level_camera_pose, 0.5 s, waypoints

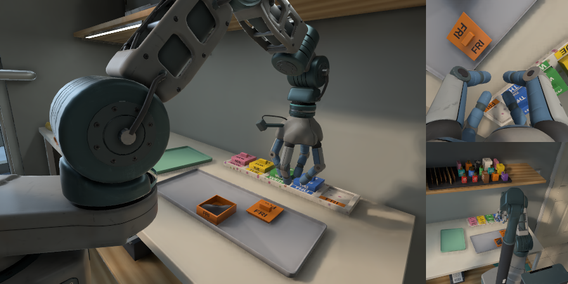R 224 240 542, 3 100 2, 69 -3 73, 38, tips 0 -28 157, 29 0 158, 0 28 158, -28 0 157. Base. Camera 1102, 1 28 96, 100 -5 0
R556560386503600502569497573038t500500500i500500500m500500500r500500500 B500500500

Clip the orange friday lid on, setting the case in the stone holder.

R539564370500600500567500574037m500500499
